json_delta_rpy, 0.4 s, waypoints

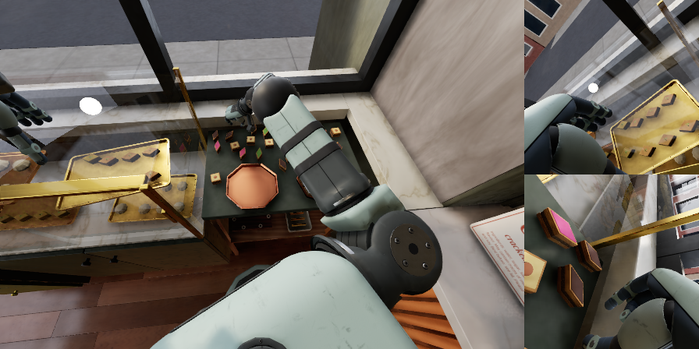R 683 -238 57, 23 -20 -95, 69 73 1, 21, tips 13 16 104, 13 63 105, 5 37 63, -9 34 56. L 471 167 393, 0 0 -100, -100 0 0, 81, tips 13 10 103, 18 -89 104, 3 -89 105, -11 -90 102. Base. Head -30 58. Camera 115 -34 615, 46 -26 -85, -50 -87 0

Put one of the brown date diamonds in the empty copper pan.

{"right": {"position": {"x": -2.7, "y": 25.9, "z": -0.3}, "rotation": {"roll": 6.3, "pitch": 6.5, "yaw": -20.0}, "thumb": {"thumb_x": 0.2, "thumb_y": -0.1, "thumb_z": 0.0}, "index": {"index_x": 0.0, "index_y": 0.2, "index_z": 0.0}, "middle": {"middle_x": -0.4, "middle_y": 0.0, "middle_z": -0.2}, "ring": {"ring_x": 0.0, "ring_y": -0.8, "ring_z": -0.5}}, "left": {"position": {"x": 0.2, "y": 0.1, "z": -0.1}}, "base": {"forward": 0.1, "left": 0.1, "turn_left": 0.0}}
